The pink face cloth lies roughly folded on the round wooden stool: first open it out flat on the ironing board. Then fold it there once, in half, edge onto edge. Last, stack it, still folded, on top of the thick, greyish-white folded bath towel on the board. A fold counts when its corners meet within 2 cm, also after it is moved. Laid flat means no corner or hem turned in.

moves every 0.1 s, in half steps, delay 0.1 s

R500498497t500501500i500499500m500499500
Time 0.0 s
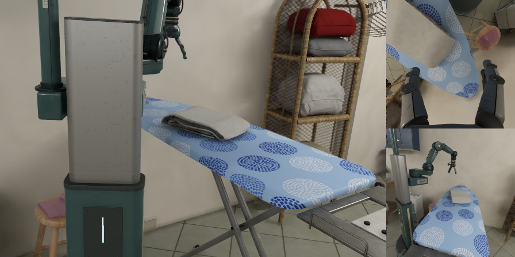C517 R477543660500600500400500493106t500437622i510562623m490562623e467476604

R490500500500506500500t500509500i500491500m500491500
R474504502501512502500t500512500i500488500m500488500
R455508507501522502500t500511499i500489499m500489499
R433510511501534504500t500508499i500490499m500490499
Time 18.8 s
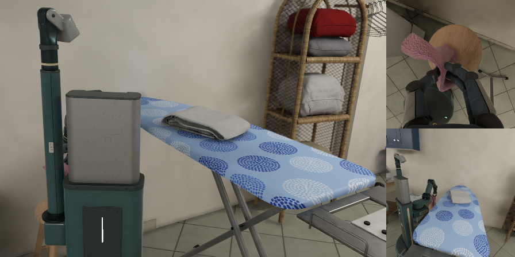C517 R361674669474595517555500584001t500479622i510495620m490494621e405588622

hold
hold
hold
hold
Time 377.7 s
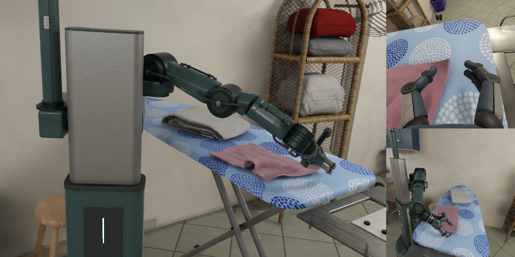C517 R605604537554557562565519426047t500468622i510530623m490531623e525556529

R477444487472502519500
R447454488470502526500
R416466486466502531500
R398472485463500534500
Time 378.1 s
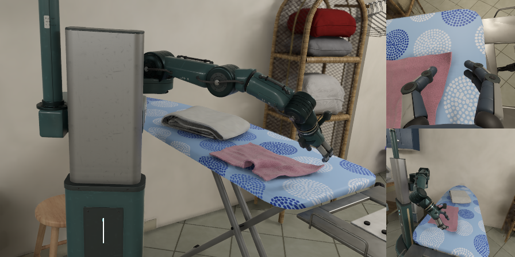C517 R598596534545575548561514422047t500468622i510530623m490531623e524545535

R391472486461500538500
R389472484459502539500e458442553
R392474485459502539500
R402476487464502535500
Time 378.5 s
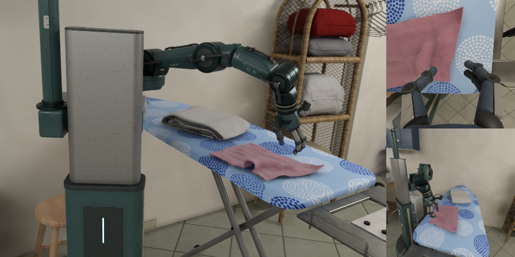C517 R571589529519596519557505418047t500468622i510530623m490531623e512527549

R416480489469502532500
R437486490476500524500
R458490495484500515500
R477496500492500509500
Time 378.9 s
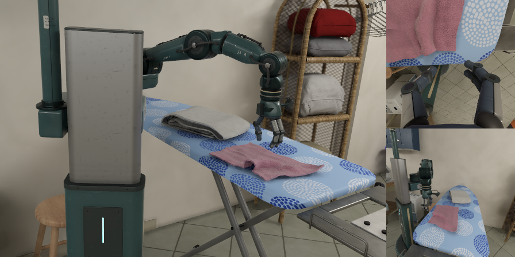C517 R557586527502600501555500417047t500468622i510530623m490531623e506521555

hold
hold
hold
R497498500
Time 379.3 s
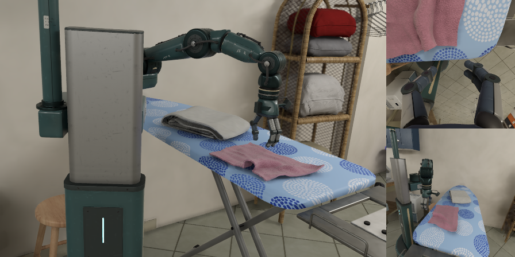C517 R556586527500600500556500417047t500468622i510530623m490531623e506521556

R498500501
R504512505500502500500t500506499i500495499m500496499
R509526508500504500500t500503500i500498500m500497500
R517546512499506498500t500508499i500494499m500494499
R522562516499508498500t500499500i500501500m500500501
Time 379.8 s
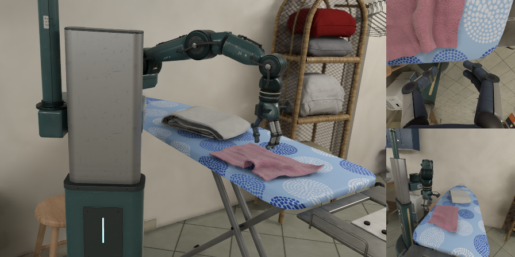C517 R558590528500600500554500416041t500472622i510528623m490528623e509524556

R523568517499508498500i500501500
R522566516499506498500e521548504
R516552511499504498500
R508540507499504498500
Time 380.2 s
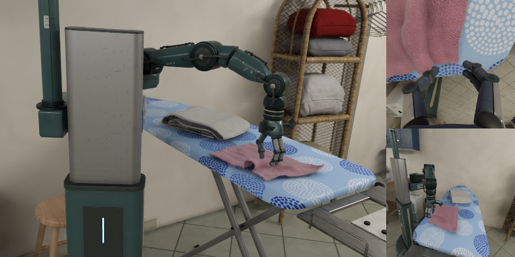C517 R563605531500600499549499413042t500471622i510528623m490528624e513533556

R504532505
R501530504
R500528503
R497526500
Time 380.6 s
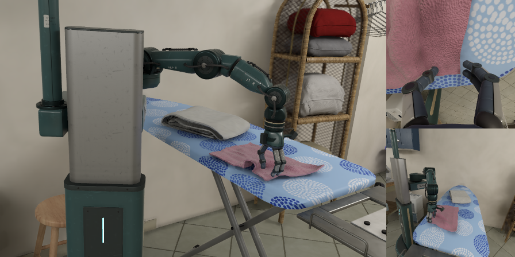C517 R564612532501600499548498412042t500471622i510528623m490528624e514537556

R497514500
hold
Rt500500501
hold
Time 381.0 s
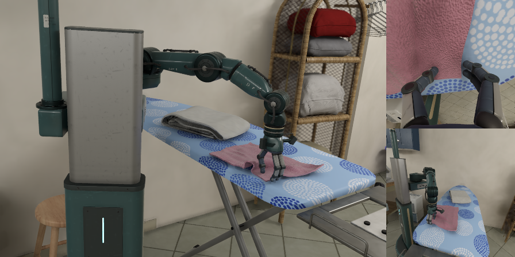C517 R564615532501600499548499412043t500471622i510528623m490528624e515538556

R497504500
R503504490499498498500
R507504480499496498500t500501501
R511504469500494500500
R514504466500492500500
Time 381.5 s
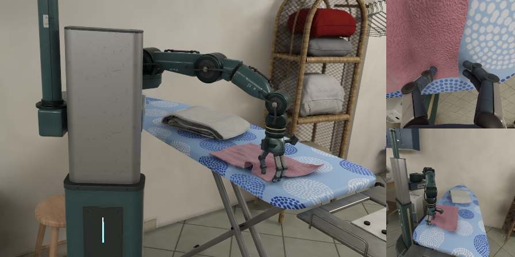C517 R565615529501600499550499413045t500468623i510528623m490528624e516539554

R514504466497492500500t500505500
R514504466497494500500
R513504465499494498500t500506499
R513504465499494498500
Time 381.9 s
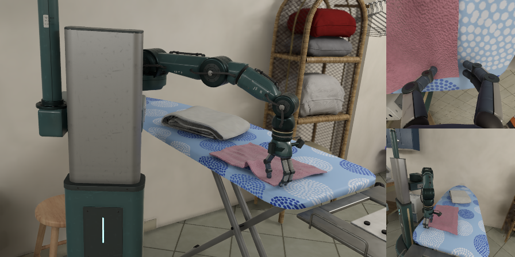C517 R569615522500600500554499416045t500469623i510528623m490528624e520541548

R512504470499494498500
R510504474499494498500t500505500
R505504484
hold
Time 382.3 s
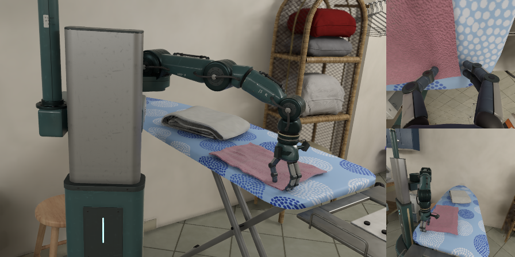C517 R572615515501600500558500418042t500471622i510528623m490528624e522542542

hold
hold
Rt500503500
hold
R500494500
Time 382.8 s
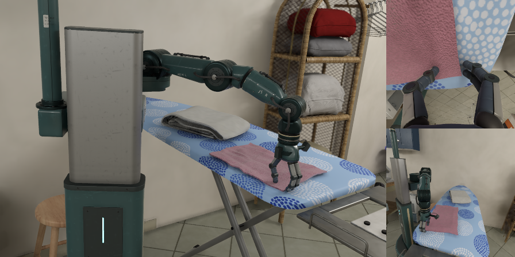C517 R572615515501600500558500419041t500472622i510528623m490528624e522542542

R500480500t500502500
R504472502501496502500
R506470505505490504500t500498500
R509486505504490502500t500497500
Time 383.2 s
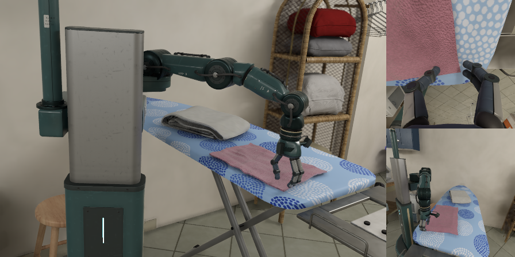C517 R573611515500600501560501420040t500474622i510528623m490528624e523541542

R508512507502492503500
R504526505501494502500
R500526503
R497518502
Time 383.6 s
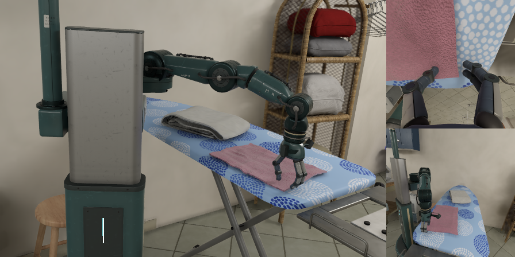C517 R574614516498600503564503423042t500471622i510528623m490528624e525543540

R497506502500500500500
hold
hold
R497502502t500505500i500495500m500494499
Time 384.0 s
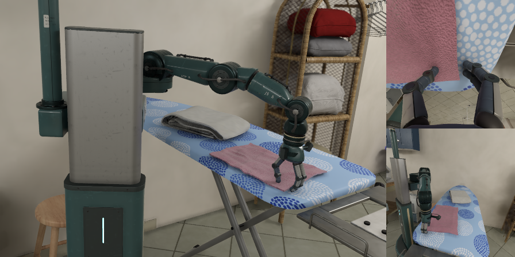C517 R574615516498600503564504423042t500471622i510528623m490528624e525543539

R495500504
R494500505i500495500m500495500e498506504
R495502504t500505500i500495500m500495500e498508504
R496502505t500505500i500495500m500496500
